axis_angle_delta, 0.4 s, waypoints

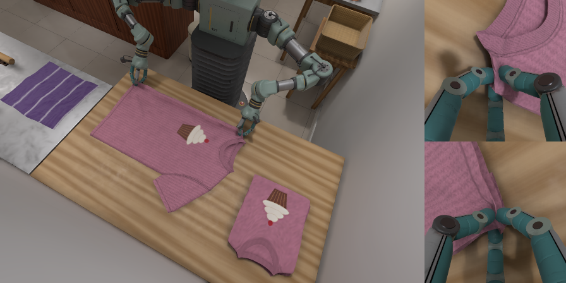R 508 -317 29, 58 -3 -81, -73 -47 -50, 3, tips 0 -9 146, 7 4 147, -10 6 146. L 539 318 29, 58 -3 -81, 68 -53 50, 4, tips 0 12 146, 5 -4 147, -10 -5 146. Base. Camera 1128 345 1003, -44 -13 -89, -41 91 7

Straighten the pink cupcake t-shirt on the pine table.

right position: -0.7 0.0 -0.4; rotation: -0.24 0.97 -0.09 0.5; gripper: 2.4; thumb: 0.0 2.3 -1.5; index: -3.0 -1.8 -2.6; middle: 2.6 -1.6 -2.1
left position: -0.7 0.0 -0.3; rotation: -0.08 1.00 0.04 0.6; gripper: 2.6; thumb: 0.0 -2.4 -1.4; index: -3.1 1.9 -2.7; middle: 2.8 1.6 -2.3
base: 0.0 0.0 0.0
